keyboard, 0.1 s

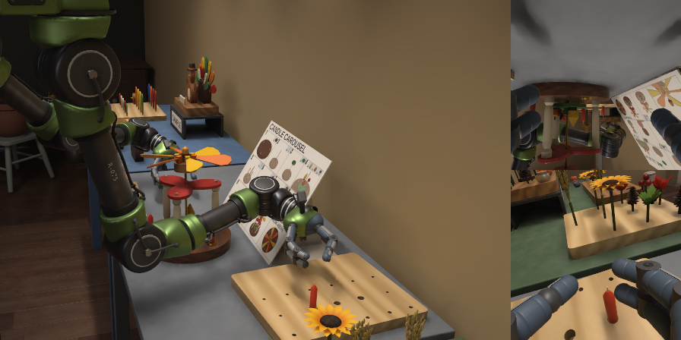R 144 557 1100, 16 27 -95, -99 8 -15, 28, tips 0 -23 145, 12 21 147, -12 22 146. L -226 613 1716, 38 51 -77, 91 -9 40, 90, tips 0 54 145, 12 -53 146, -12 -53 146. Base. Camera 685, 1 32 95, 100 -3 0

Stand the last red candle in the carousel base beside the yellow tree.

R> a2 f12 w1 i1 j1 x1
